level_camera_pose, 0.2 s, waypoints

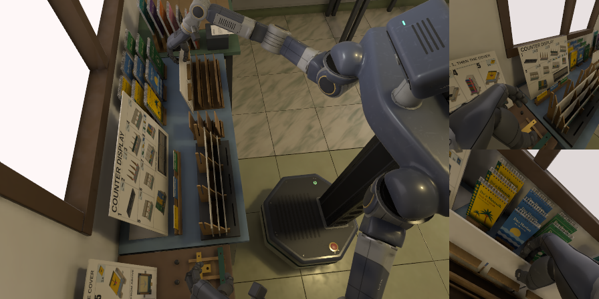R -196 807 891, 5 100 0, -99 5 -10, 14, tips 15 32 125, 23 61 125, 6 61 125, -10 40 66, -21 39 59. L -39 748 64, 7 83 56, 97 9 -25, 57, tips 15 -11 124, 24 -82 125, 6 -83 125, -10 -40 66, -22 -39 60. Base. Camera 1750, -1 87 49, 100 1 0
R451702473505600500401505490014t500500500i500500500m500500500r500500500l500500500 L490687266507583556597509475057t500500500i500500500m500500500r500500500l500500500 B500500500

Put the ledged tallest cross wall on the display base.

R451702473505600500401505490003t500506500i501496500m500495500r500500499l500500499
